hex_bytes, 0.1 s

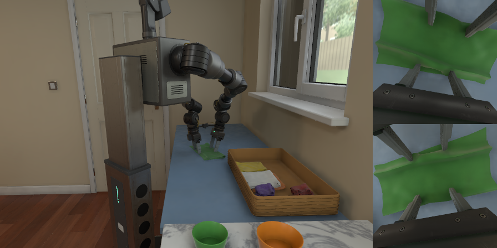R 164 479 1391, -26 96 -7, -25 0 97, 70. L 58 480 1368, 17 98 6, 30 0 -95, 70. Base. Camera 1299, 0 22 98, 100 2 0

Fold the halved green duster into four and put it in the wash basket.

8008008008008008005C48008008008008008005D4800800800
